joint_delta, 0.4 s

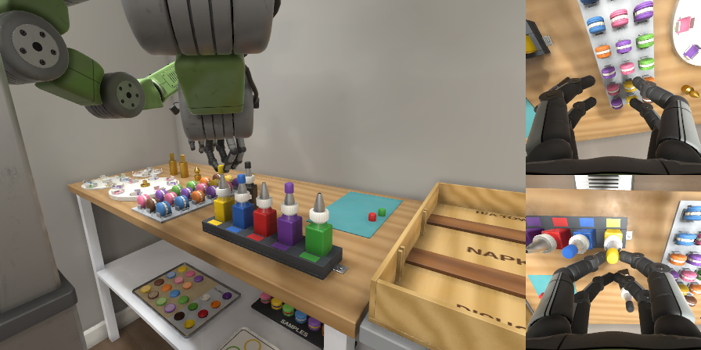R joints -47 -22 68 70 112 158 66, 339 76 1026, 0 0 -100, -4 100 0, 14, tips 18 -16 146, 18 14 147, -18 6 147, -18 -6 147. L joints 15 -30 84 60 116 153 -4, 436 294 1045, 0 0 -100, 26 97 0, 52, tips 19 34 146, 18 -34 146, -18 -34 146, -18 34 146. Torso joints 833. Base. Camera -116 -425 1170, 74 62 -25, 63 -77 -4

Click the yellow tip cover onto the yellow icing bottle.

R499499482503544450546486t500506498i498492497m500491496r500509496 L500500498501501499501501t500501500i500500500m500500500r500501500 T501 B500500500
